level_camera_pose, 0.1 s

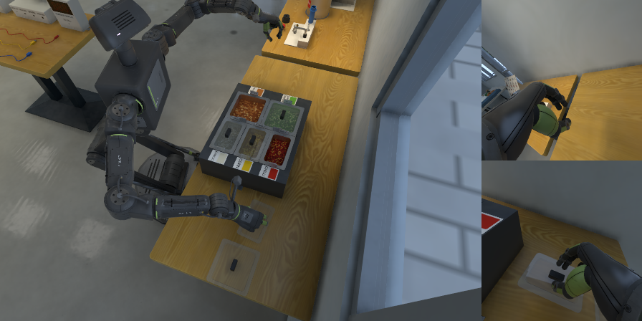R 49 1014 397, 15 93 33, 90 1 -43, 31, tips 15 24 125, 24 70 125, 6 70 125, -10 40 66, -22 39 60. L 158 805 1227, 27 96 -4, -91 25 -32, 24, tips 15 -27 124, 24 -67 125, 6 -67 125, -10 -41 66, -21 -39 60. Base. Camera 1065, -1 84 54, 100 1 0
R512753349515593533590501457031t500500500i500500500m500500500r500500500l500500500 L539701557527596496409525468024t500500500i500500500m500500500r500500500l500500500 B500500500

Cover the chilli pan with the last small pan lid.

R512754349515593533590501456031 Li500501500m500501500
